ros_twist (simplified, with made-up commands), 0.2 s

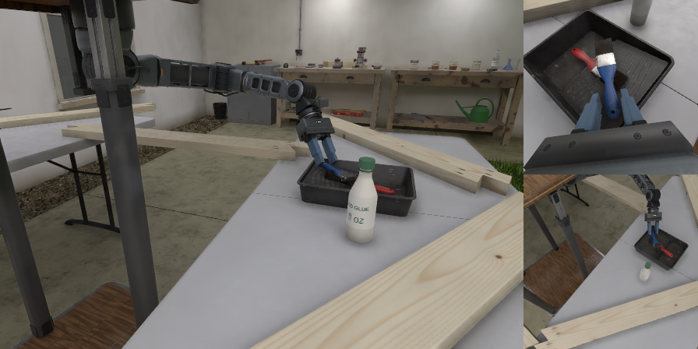R 494 -570 749, -43 -51 -74, -81 58 7, 36. Camera -384 -799 1040, 84 41 -35, 44 -90 0

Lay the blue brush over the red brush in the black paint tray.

twist: {linear: {x: 0.000, y: 0.001, z: 0.003}, angular: {x: 0.00, y: 0.00, z: 0.00}}
gripper: {position: 0.040}
